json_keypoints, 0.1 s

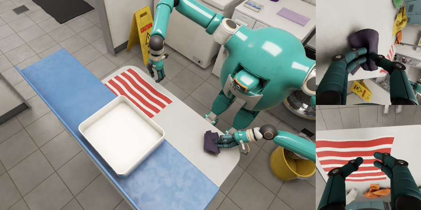R 393 -395 973, 0 0 -100, 1 100 0, 24, tips 0 -21 145, 12 20 147, -12 20 147. L 417 75 871, 52 -59 -62, 41 -47 78, 6, tips 0 11 142, 12 -12 144, -12 -12 144. Base. Camera 929 112 1809, -41 -37 -83, -69 72 2
{"right": {"points": [392.9, -394.4, 1092.8, 393.1, -416.6, 972.8, 393.5, -372.4, 972.8], "thumb": [0.0, -21.1, 145.2], "index": [11.5, 20.4, 146.9], "middle": [-11.5, 19.9, 146.8]}, "left": {"points": [355.0, 145.7, 945.5, 422.5, 69.1, 881.1, 412.0, 81.3, 860.8], "thumb": [0.0, 11.2, 142.1], "index": [11.5, -11.7, 144.4], "middle": [-11.5, -11.9, 144.1]}, "base": [0.0, 0.0, 0.000]}

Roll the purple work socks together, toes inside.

{"right": {"points": [392.8, -394.6, 1092.7, 393.0, -416.9, 972.7, 393.4, -372.6, 972.6], "thumb": [0.0, -21.4, 145.6], "index": [11.5, 20.3, 147.0], "middle": [-11.5, 20.1, 146.9]}, "left": {"points": [349.2, 152.1, 955.9, 415.7, 76.4, 889.0, 402.8, 91.2, 866.1], "thumb": [0.0, 15.4, 144.7], "index": [11.5, -15.3, 146.0], "middle": [-11.5, -15.6, 145.7]}, "base": [-0.1, -0.1, 0.000]}
